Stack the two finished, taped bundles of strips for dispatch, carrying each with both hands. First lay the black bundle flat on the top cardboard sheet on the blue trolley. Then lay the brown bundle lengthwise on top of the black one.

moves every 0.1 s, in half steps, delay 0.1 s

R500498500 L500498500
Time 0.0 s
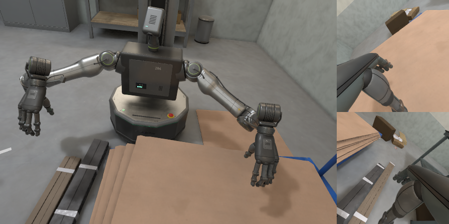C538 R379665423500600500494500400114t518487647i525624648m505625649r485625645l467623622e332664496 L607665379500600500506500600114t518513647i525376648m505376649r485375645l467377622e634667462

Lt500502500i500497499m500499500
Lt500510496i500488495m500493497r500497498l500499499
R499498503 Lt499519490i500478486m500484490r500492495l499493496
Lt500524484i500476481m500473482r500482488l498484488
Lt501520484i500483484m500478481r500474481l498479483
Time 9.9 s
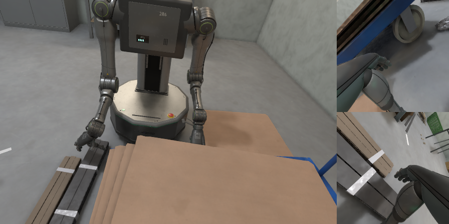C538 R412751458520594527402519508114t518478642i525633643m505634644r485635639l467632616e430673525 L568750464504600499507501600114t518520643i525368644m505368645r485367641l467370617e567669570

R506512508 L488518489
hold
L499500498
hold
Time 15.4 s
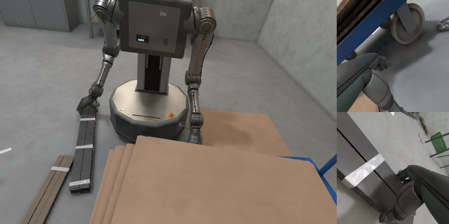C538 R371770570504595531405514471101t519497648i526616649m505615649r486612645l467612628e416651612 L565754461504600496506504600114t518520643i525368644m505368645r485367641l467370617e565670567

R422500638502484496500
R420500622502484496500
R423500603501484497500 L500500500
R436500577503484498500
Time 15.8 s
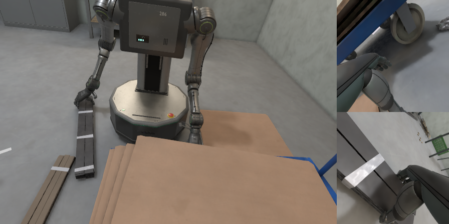C538 R358770590502595531408514465101t519497648i526616649m505614649r486612644l467612628e407643620 L565754461504600496506504600114t518520643i525368644m505368645r485367641l467370617e565670567

R451500553
R470500530502490496500t487529500
hold
hold
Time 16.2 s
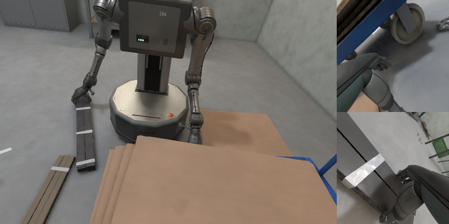C538 R351770598501595532409514461101t519497648i526616649m505614649r486612644l467612628e401640621 L565754461504600496506504600114t518520643i525368644m505368645r485367641l467370617e565670567

hold
hold
hold
hold
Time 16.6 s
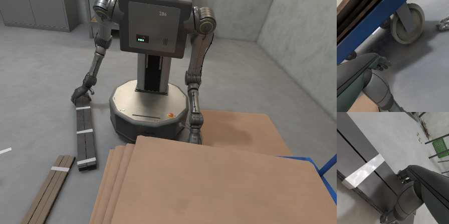C538 R350770599501595532409514461101t517497648i525616649m505615649r485612644l467612628e401640621 L565754461504600496506504600114t518520643i525368644m505368645r485367641l467370617e565670567

hold
L500502500
hold
hold
Rt491529500r501495501
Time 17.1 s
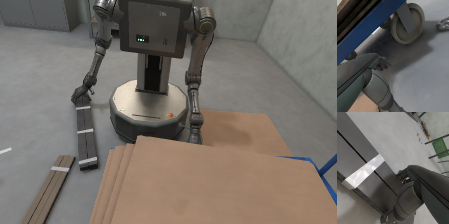C538 R350770599500595532409514460101t516497648i525616649m505615649r485612644l467612628e401640621 L565754461504600496506504600114t518520643i525368644m505368645r485367641l467370617e565670567

hold
hold
R494500509t493529500r500496500
R487500521502494496500
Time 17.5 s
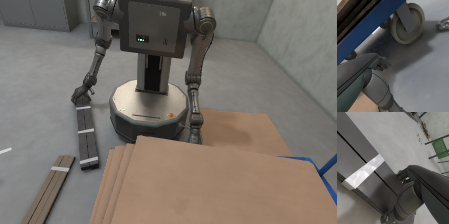C538 R350770599500595532409513460101t516497648i525616649m505615649r486613645l467612628e401640621 L565754461504600496506504600114t518520643i525368644m505368645r485367641l467370617e565670567

R469500540502490496500
R449500554502488496500
R424500544504480495500r500495501
R407500517502474496500
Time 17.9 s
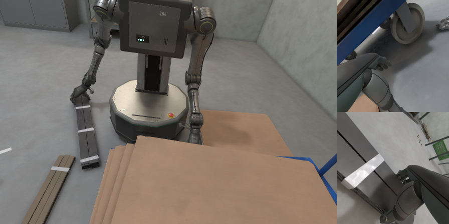C538 R346770602499595531411513457101t517497648i526616649m505615649r486612644l467612628e398639621 L565754461504600496506504600114t518520643i525368644m505368645r485367641l467370617e565670567

R409500470502470496500
R421500430502468496500
R437500400502466496500
R453500380501466497500
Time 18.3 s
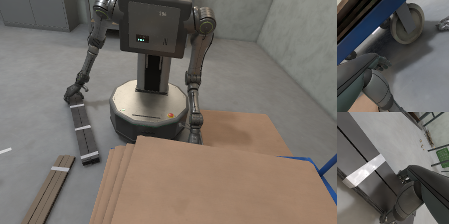C538 R334770603496595532416514448101t518496648i524616649m505614649r485611645l467612628e389639617 L565754461504600496506504600114t518520643i525368644m505368645r485367641l467370617e565670567

R461500372501464497500
R469500369501464497500
R472498369499464496500 L500502500
R474498368499464496500m501494500r501499500
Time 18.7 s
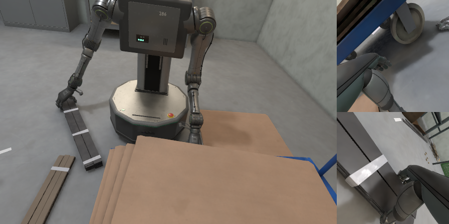C538 R325770585491594532425514436101t517496648i523616649m505614649r485610645l467612628e382642609 L565754461504600496506504600114t518520643i525368644m505368645r485367641l467370617e565670567

R474498368499462496500
R474498368501460497500
R474498368501460497500
R475498370501460497500
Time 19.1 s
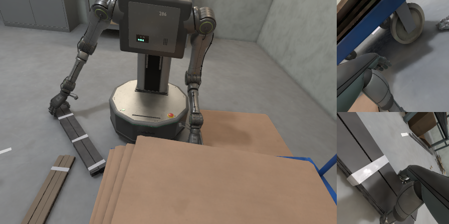C538 R319770562486594530437515424102t518495648i522616649m505613649r486610645l467612628e376646600 L565754461504600496506504600114t518520643i525368644m505368645r485367641l467370617e565670567

R480498378501462497500i505481502r499497500
R485498389500464500500
R492498414500468500500t489532501i506482503
R498496436m501496500r500501500
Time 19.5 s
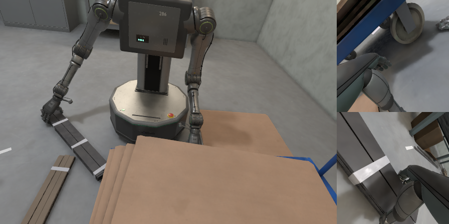C538 R314770543482594527450515415102t518494647i522616648m505612649r485608645l467612628e371649589 L565754461504600496506504600114t518520643i525368644m505368645r485367641l467370617e565670567

R504496459501480497500
hold
Rr500499500
hold
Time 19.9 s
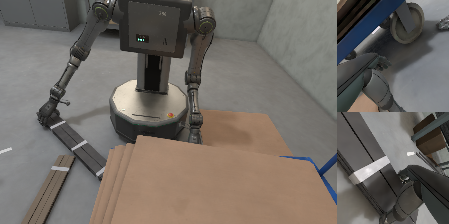C538 R312770536481595526455515412103t518493647i523617649m505612649r485609645l467612628e370650584 L565754461504600496506504600114t518520643i525368644m505368645r485367641l467370617e565670567

hold
Rt488533500m500496500
hold
hold
hold
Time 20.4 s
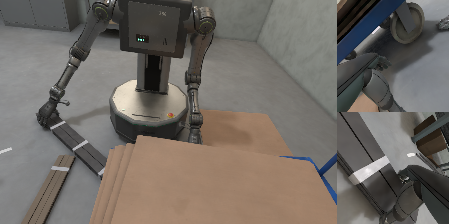C538 R312770535480595525456515411103t518494647i524617649m505613649r485608645l467612628e370650584 L565754461504600496506504600114t518520643i525368644m505368645r485367641l467370617e565670567

hold
R508498502502494499500t493516502i502491502m500498500
R508498502502502499500t501500500i500499500m500499500
R507498503502510499500t500499500i500501500m500501500r500501500l500501500 L500498500
R505498504502518499500
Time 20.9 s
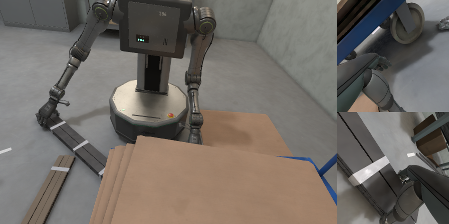C538 R313770535481595526455515412106t517492647i524618648m505613649r485608645l467612628e370650584 L565754461504600496506504600114t518520643i525368644m505368645r485367641l467370617e565670567

R502496506501524502500t501500500i500501500m500501500r500501500l500502499
R499496506501526502500m500501500r500501500 L500500500
R498498504501524502500t501496500i500504500m500505500r500505500l500506497
R499498503500518500500t500494499m500510500r500511500l499511495
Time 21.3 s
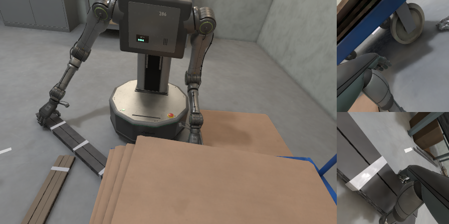C538 R313770535485595529443515419109t518492647i524620648m505616649r485613645l468611628e370650584 L565754461504600496506504600114t518520643i525368644m505368645r485367641l467370617e565670567

R508498494t500492498i501508498m500513499r500514498l499512494
R522496483499504498500t500492496i501509495m500511496r500517496l499515492
R544496465t500492496i501509495m500507496r500511496
R565496446498500497500t500496497i500504497r500505497 L500500500
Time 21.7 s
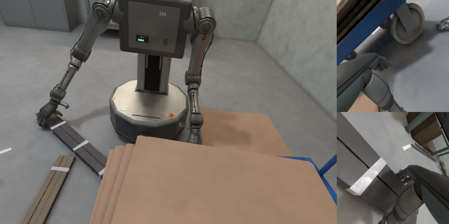C538 R315770534487595529439516423114t518482644i525630645m505630646r485631642l468624621e371651584 L565754461504600496506504600114t518520643i525368644m505368645r485367641l467370617e565670567

R584496431496502493500t500499499i500501500l499504497
R595496423494502492500i500499501l499504497
R599496418493502493500
R604496418492502491500l499503498
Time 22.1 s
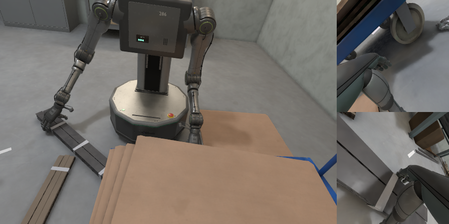C538 R329770523491596527438516423114t518480643i525632644m505632645r485633640l467627619e376654584 L565754461504600496506504600114t518520643i525368644m505368645r485367641l467370617e565670567

R603496416490502490500
R601496417491502487500l499503498
R601498417491502487500
R602498419489502488500
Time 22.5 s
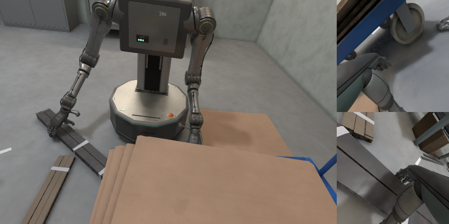C538 R347769509496597522438515423114t518480643i525632644m505632645r485633640l467630618e385659581 L565754461504600496506504600114t518520643i525368644m505368645r485367641l467370617e565670567

R603498420489502488500l500500499
R603498420488502486500
R603498420487500487500
R607498425487500487500l499504497
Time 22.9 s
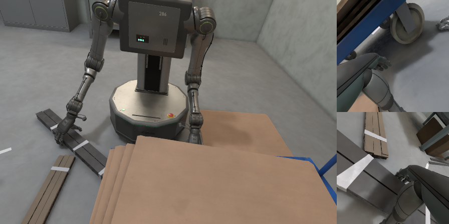C538 R364769495504599516439515423114t518480643i525632644m505632645r485633640l467627620e394664577 L565754461504600496506504600114t518520643i525368644m505368645r485367641l467370617e565670567

R610498438487496487500l499504497
R613498453487492487500l499504497
R612500494488484489500
R605500538489478491500
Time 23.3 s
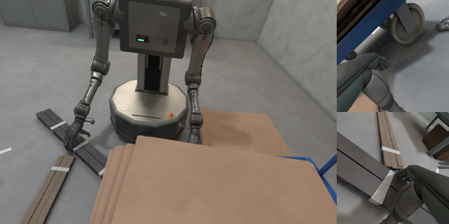C538 R383769485510599509442513420114t518480643i524635643m505632645r485633640l467628619e405668573 L565754461504600496506504600114t518520643i525368644m505368645r485367641l467370617e565670567

R595504583492474491500
R580504603496474493500i502492504m500498501l499504497
R555504596499478496500i502491504m500498501
R531502578501484497500i502490503
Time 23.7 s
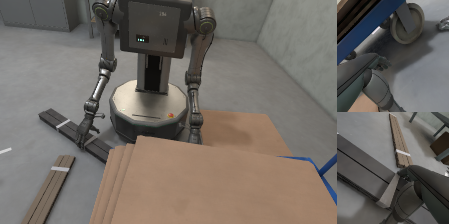C538 R398769496513599506454511412114t518480642i524637642m505633645r485633640l467629618e415667583 L565754461504600496506504600114t518520643i525368644m505368645r485367641l467370617e565670567

R491502547503494501500i501490503l500502499
R454504529504502502500
R414502529503504505500i499493503l500499500
R385502541504504507500l500499501
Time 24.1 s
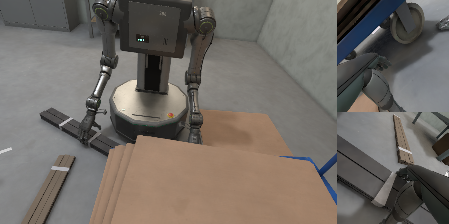C538 R396769503512599507457512411114t518480643i526629645m505632645r485633640l467631617e416664590 L565754461504600496506504600114t518520643i525368644m505368645r485367641l467370617e565670567

R370498554504500509500
R366498559505500511500i499504499
R367498564505500511500i499506498
R368498565505500511500
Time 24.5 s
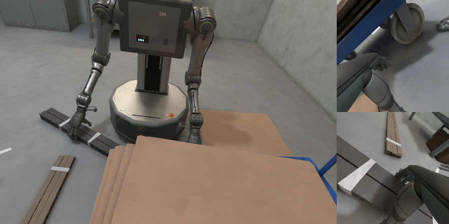C538 R375770512507599510456512411114t518480643i525628645m505632645r485633640l467630618e401660593 L565754461504600496506504600114t518520643i525368644m505368645r485367641l467370617e565670567

R368498565505498511500
R368498565504498509500
R368498565506498508500
R372498565506500508500
